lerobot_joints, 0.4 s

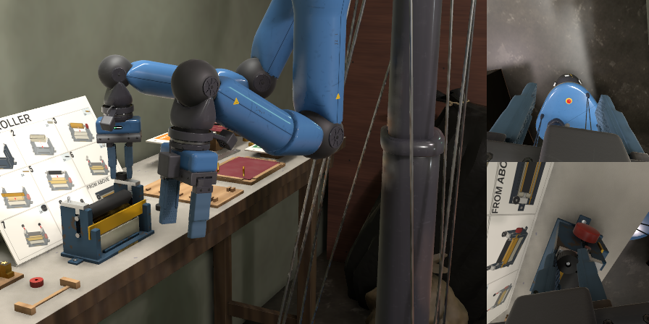R joints -26 20 83 0 -103 104, 508 -5 136, -1 0 -100, -98 -21 1, 24. L joints 51 -8 128 1 -112 -6, 277 458 196, 10 10 -99, 70 -71 0, 72. Torso joints 828. Camera 38 1598 624, 12 -96 -27, -99 -12 0
{"right_j1.pos": -26.1, "right_j2.pos": 20.3, "right_j3.pos": 82.6, "right_j4.pos": 0.3, "right_j5.pos": -103.2, "right_j6.pos": 104.2, "right_grip.pos": 25, "left_j1.pos": 51.5, "left_j2.pos": -7.7, "left_j3.pos": 128.1, "left_j4.pos": 0.9, "left_j5.pos": -112.3, "left_j6.pos": -6.4, "left_grip.pos": 77, "t1.pos": 828.3}

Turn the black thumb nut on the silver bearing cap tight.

{"right_j1.pos": -26.2, "right_j2.pos": 20.1, "right_j3.pos": 82.8, "right_j4.pos": -0.2, "right_j5.pos": -102.8, "right_j6.pos": 155.7, "right_grip.pos": 18, "left_j1.pos": 51.4, "left_j2.pos": -7.7, "left_j3.pos": 128.1, "left_j4.pos": 0.9, "left_j5.pos": -112.3, "left_j6.pos": -6.4, "left_grip.pos": 77, "t1.pos": 828.3}
